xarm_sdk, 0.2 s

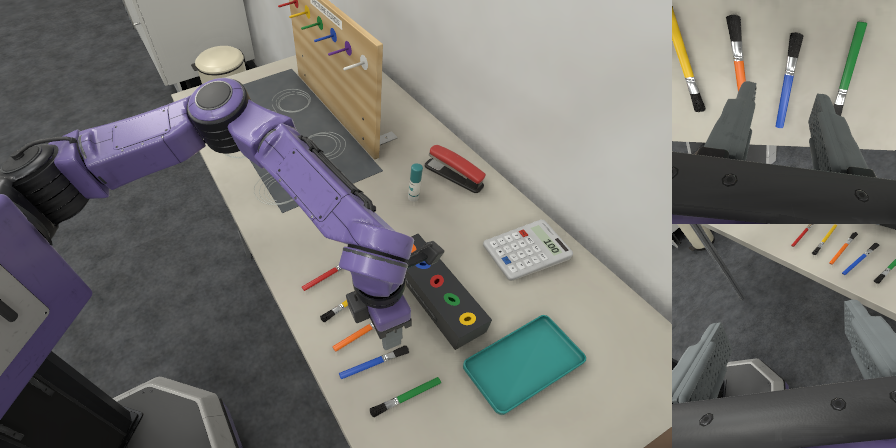R 432 -101 256, -6 87 -48, 100 4 -5, 94. L 604 244 111, 6 7 -100, 61 -79 -1, 46. Camera 657 -79 752, -22 60 -77, 96 29 -5
right.set_servo_cartesian([432.2, -100.8, 256.5, -173.6, -60.9, 86.8])
right.set_gripper_position(850)
left.set_servo_cartesian([603.9, 243.5, 111.4, -179.2, -5.2, 37.5])
left.set_gripper_position(411)

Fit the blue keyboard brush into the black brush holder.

right.set_servo_cartesian([431.9, -100.7, 256.7, -173.7, -61.0, 86.9])
left.set_servo_cartesian([609.5, 239.1, 100.4, -180.2, -3.2, 38.2])
